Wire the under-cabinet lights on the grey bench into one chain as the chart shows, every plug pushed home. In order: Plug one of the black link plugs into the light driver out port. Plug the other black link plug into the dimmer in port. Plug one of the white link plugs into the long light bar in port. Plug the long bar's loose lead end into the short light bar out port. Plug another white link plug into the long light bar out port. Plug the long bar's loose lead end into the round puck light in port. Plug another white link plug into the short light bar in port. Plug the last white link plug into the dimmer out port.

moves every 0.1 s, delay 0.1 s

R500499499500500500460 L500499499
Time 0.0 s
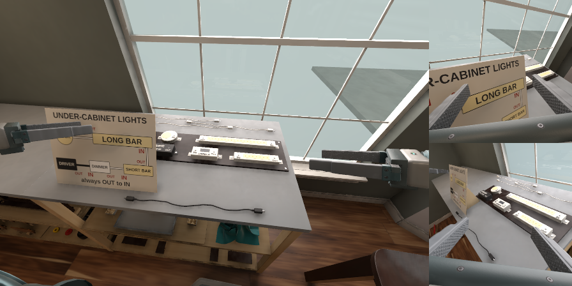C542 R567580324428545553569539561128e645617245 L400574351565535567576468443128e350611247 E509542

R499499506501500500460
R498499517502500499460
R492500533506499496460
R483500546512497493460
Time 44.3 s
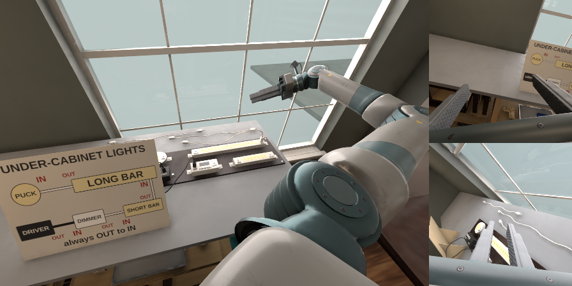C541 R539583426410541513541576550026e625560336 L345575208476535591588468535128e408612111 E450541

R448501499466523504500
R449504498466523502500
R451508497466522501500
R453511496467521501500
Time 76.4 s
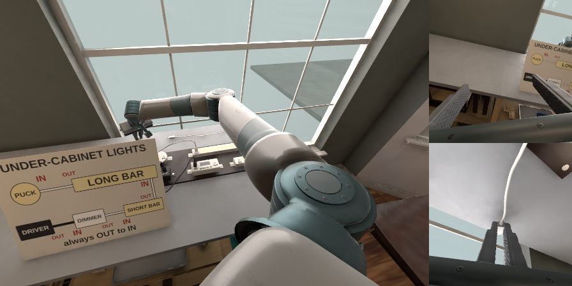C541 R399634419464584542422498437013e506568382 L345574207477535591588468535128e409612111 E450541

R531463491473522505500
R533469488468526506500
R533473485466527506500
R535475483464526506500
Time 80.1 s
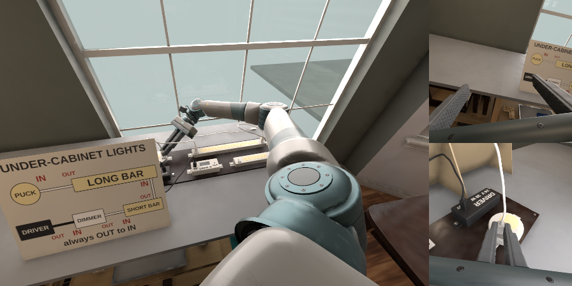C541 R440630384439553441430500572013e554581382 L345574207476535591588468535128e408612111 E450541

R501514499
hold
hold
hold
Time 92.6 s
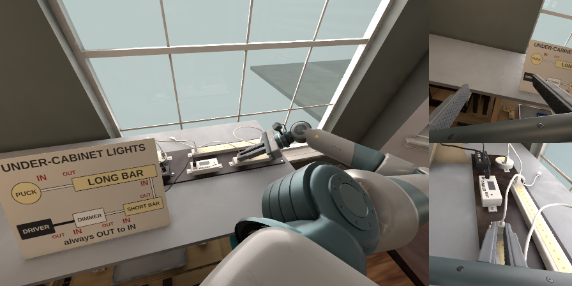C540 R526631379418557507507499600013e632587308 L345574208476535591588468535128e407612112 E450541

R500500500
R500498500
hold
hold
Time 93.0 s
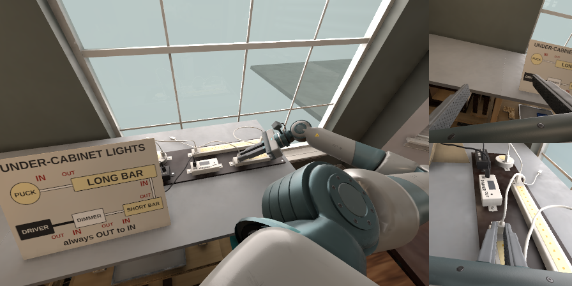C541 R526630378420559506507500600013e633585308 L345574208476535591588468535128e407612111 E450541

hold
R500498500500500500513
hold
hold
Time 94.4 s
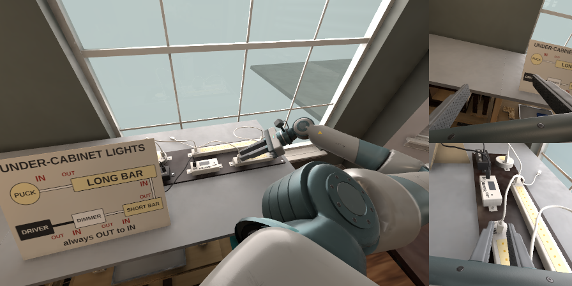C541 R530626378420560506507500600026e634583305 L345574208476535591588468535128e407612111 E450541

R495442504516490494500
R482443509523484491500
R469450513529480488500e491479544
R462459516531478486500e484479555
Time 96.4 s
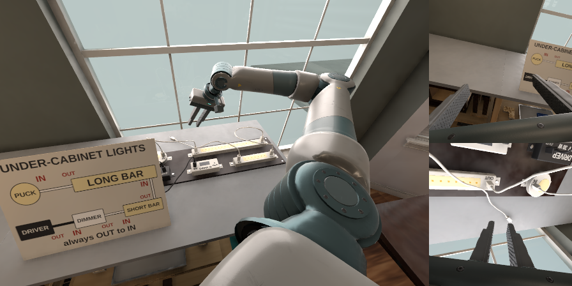C541 R474604405455586524412463471026e587552373 L345575207476535590588468535128e408612111 E450541

R464526520523464490500
R465530519522464491500
R465535519520468492500
R466539520517473494500
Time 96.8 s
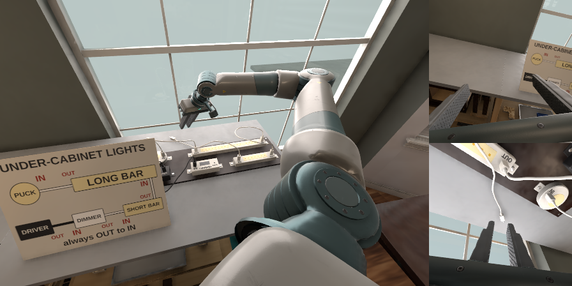C541 R461613412455585528431486429026e573551379 L345574207476535591588468535128e408612111 E450541

R471539518512481496500
R477535515
R486524509504495500500
hold
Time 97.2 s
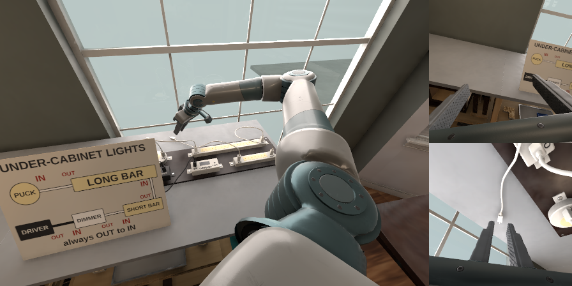C541 R452624417453583529446499416026e566553382 L345574207476535590588468535128e408612111 E450541

hold
R500501500
hold
hold
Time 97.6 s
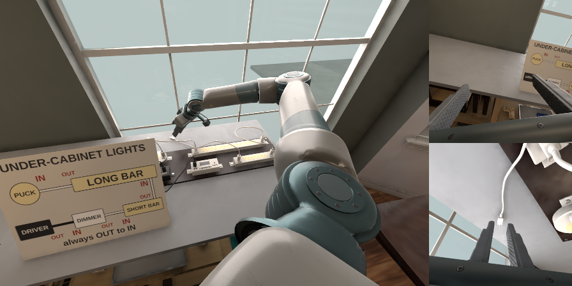C541 R450628418452583530447500415026e564554382 L345574207476535591588468535128e408612111 E450541

R497506502
R493512505500499500500
R488521508
R485526510e476506506
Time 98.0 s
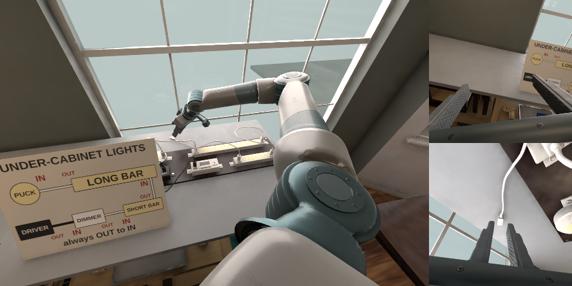C541 R449629419452583530447500415026e563555383 L345574207476535591588468535128e408612111 E450541

R485526509
R488521508
R491515505
R494511503
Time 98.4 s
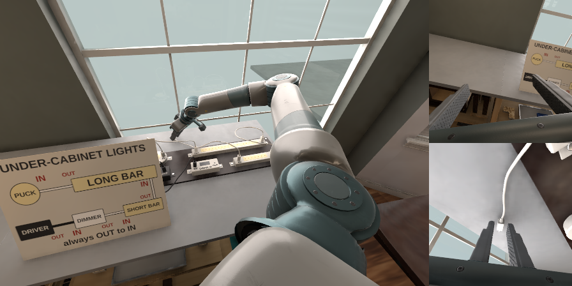C541 R445637422452583529448500415026e557557384 L345574207476535591588468535128e408612111 E450541

R497506502
hold
R500500500
R500499500500500500474
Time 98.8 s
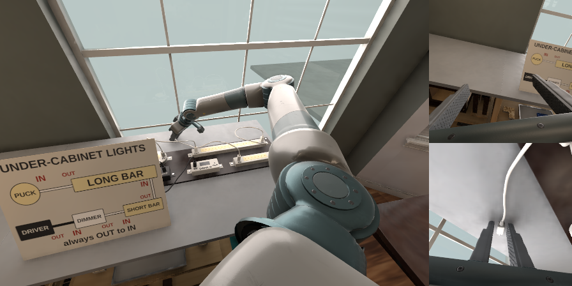C541 R443640423452583529448500415026e554558385 L345574207476535591588468535128e408612111 E450541

hold
hold
hold
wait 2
R504490500
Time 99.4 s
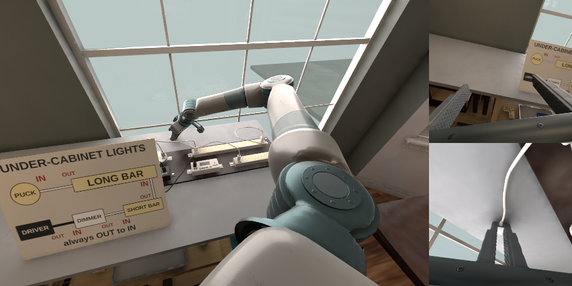C541 R443640423452583529448500415013e554558385 L345574207476535591588468535128e408612111 E450541

R508480500499500500500
R517467501494503500500
R527459501488507500500
R535458499479511499500
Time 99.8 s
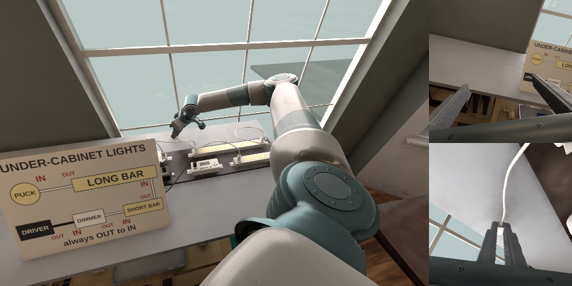C541 R446634423453584528447498415013e557557384 L345574207476535591588468535128e408612111 E450541

R539460495471515499500
R541465488464517498500
R542468482461518497500
R544470476459517496500
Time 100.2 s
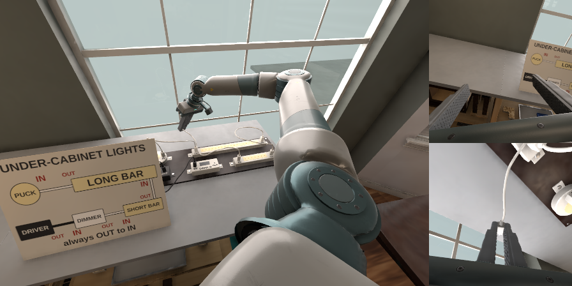C541 R458623422457590509434475429013e564553382 L345574207476535591588468535128e408612111 E450541

R546472471458516494500e508494497
R547474466458516492500e508496497
R548475462459515490500e508497497
R548479457459515487500e508501497
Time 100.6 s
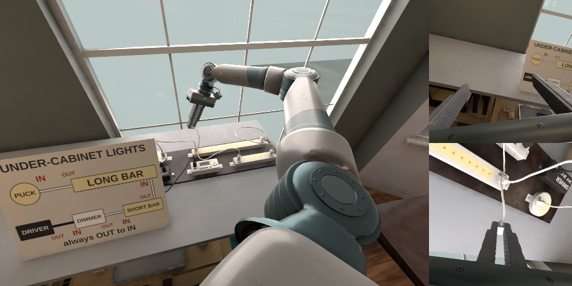C541 R471615413461589477421454459013e568551381 L345574207476535591588468535128e408612111 E450541

R549481454460515485500e509501497
R547485449461515482500
R546488446462515480500
R542494442464516477500
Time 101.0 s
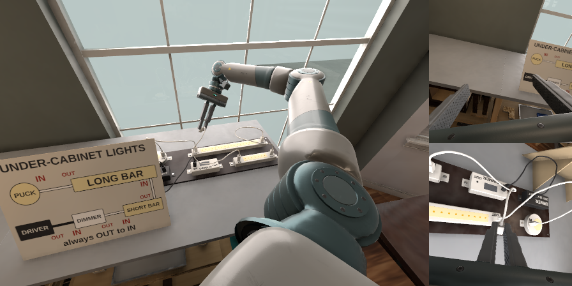C541 R488608397468576444409459496013e573551379 L345574207476535591588468535128e408612111 E450541

R538500440466516475500
R531509441470516475500
R523518446474514477500
R515527457481511482500
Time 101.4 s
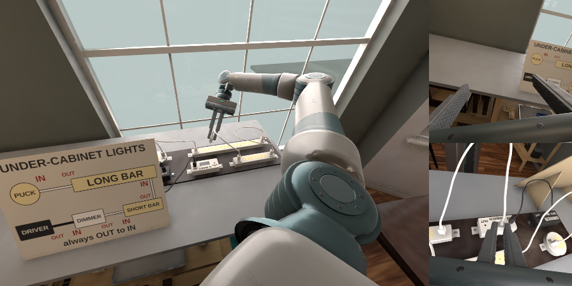C541 R497609381474563427403483519013e578554377 L345574207476535591588468535128e408612111 E450541

R508533469487508488500
R504531481493505493500
R502526489
R501516495
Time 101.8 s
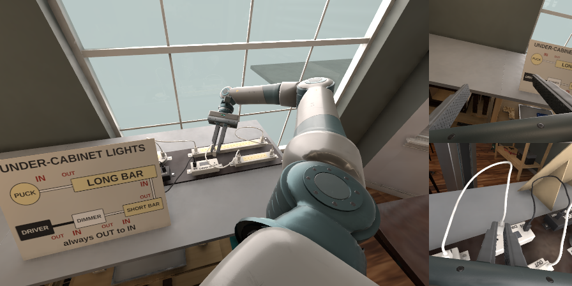C541 R500619372475555420404499529013e581557376 L345574207476535591588468535128e408612111 E450541

hold
R501503499
hold
hold
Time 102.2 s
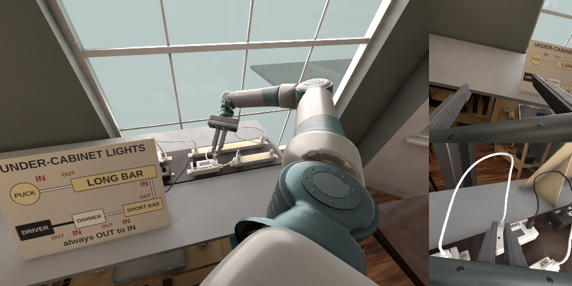C541 R500622371475555420404500530013e580558376 L345574207476535591588468535128e408612111 E450541

hold
hold
hold
hold
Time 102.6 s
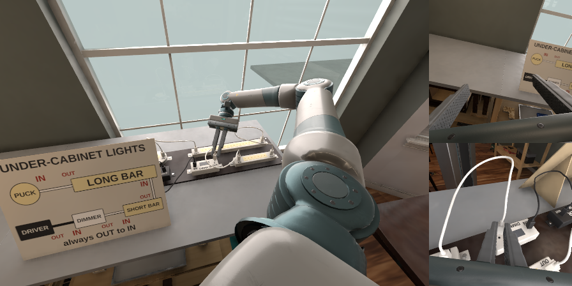C541 R500622371475555420404500530013e580558376 L345574207476535591588468535128e408612111 E450541

hold
R500501500
R499504500
R499508500e495498503
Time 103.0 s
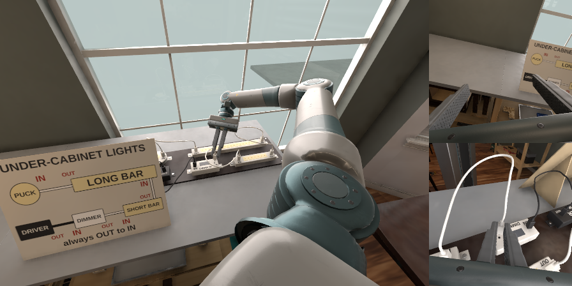C541 R500623371475555420404500530013e580558376 L345574207476535591588468535128e408612111 E450541

R499510499
R500511499
R500512499
R501513499
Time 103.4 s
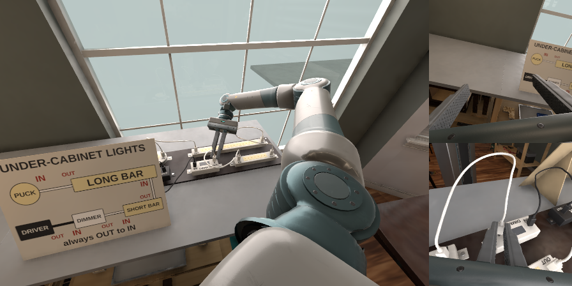C541 R499625371475555420404500530013e579558377 L345574207476535591588468535128e408612111 E450541

R500514499
R500515499
R500517499
hold
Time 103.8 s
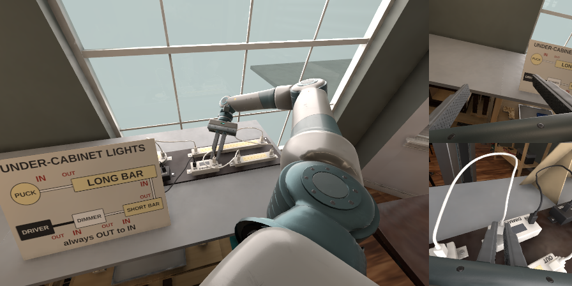C541 R499628372475554420404500529013e577558378 L345574208476535591588468535128e408612111 E450541

hold
hold
R501512499
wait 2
R501506499
R500501499
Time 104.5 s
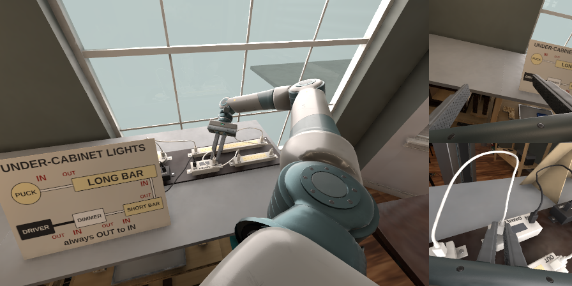C541 R499628372475553419404500529013e576559379 L345575208476535591588468535128e408612112 E450541

R500499499
R500498499
hold
hold
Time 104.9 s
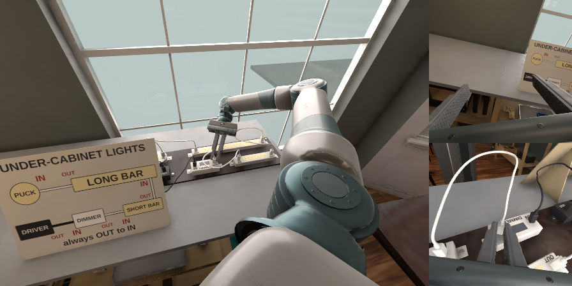C541 R499628371476555420404501529013e577559377 L345574208476535590588468535128e408612111 E450541

hold
hold
R500498500500500501513
hold
hold
